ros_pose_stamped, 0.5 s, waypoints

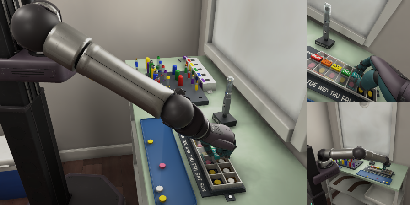R 621 -271 56, 6 23 -97, 97 22 11, 13, tips 15 33 124, 24 61 126, 6 61 125, -10 42 58, -22 41 53. Base. Camera 494 -868 571, -7 86 -51, 100 8 -1
pose: {position: {x: 0.6214, y: -0.2708, z: 0.0563}, orientation: {x: -0.617, y: -0.779, z: -0.107, w: 0.048}}
gripper: {position: 0.0127}
thumb: {thumb_x: 0.0148, thumb_y: 0.0329, thumb_z: 0.1243}
index: {index_x: 0.0240, index_y: 0.0606, index_z: 0.1257}
middle: {middle_x: 0.0059, middle_y: 0.0607, middle_z: 0.1248}
ring: {ring_x: -0.0102, ring_y: 0.0422, ring_z: 0.0583}
little: {little_x: -0.0220, little_y: 0.0406, little_z: 0.0529}
base: {forward: 0.0000, left: 0.0000, turn_left: 0.000}

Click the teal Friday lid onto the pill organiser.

pose: {position: {x: 0.6221, y: -0.2748, z: 0.0506}, orientation: {x: -0.622, y: -0.778, z: -0.063, w: 0.067}}
gripper: {position: 0.0000}
thumb: {thumb_x: 0.0153, thumb_y: 0.0385, thumb_z: 0.1231}
index: {index_x: 0.0231, index_y: 0.0564, index_z: 0.1247}
middle: {middle_x: 0.0059, middle_y: 0.0556, middle_z: 0.1229}
ring: {ring_x: -0.0103, ring_y: 0.0422, ring_z: 0.0572}
little: {little_x: -0.0210, little_y: 0.0416, little_z: 0.0520}
base: {forward: 0.0001, left: -0.0001, turn_left: 0.000}
